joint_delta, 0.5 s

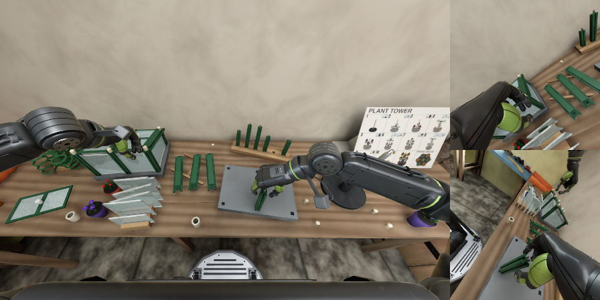R joints 55 63 -68 130 86 -57 -22, 323 -130 168, 0 2 -100, 14 99 2, 23, tips 15 20 124, 15 73 125, 6 43 74, -10 41 64, -21 40 59. L joints 102 80 -98 130 64 -69 56, 421 302 264, 0 0 -100, -100 0 0, 12, tips 15 -33 124, 24 -61 125, 6 -60 125, -10 -40 66, -21 -39 59. Torso joints 441. Base. Head 0 49. Camera 100 1 647, 66 0 -75, 0 -100 0

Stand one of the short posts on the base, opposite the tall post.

R546506536520540460548501t500500501i500501500m500500500r500499501l500500501 L500500500500500500500499t500500500i500500500m501500500r500500500l500500501 B500500500
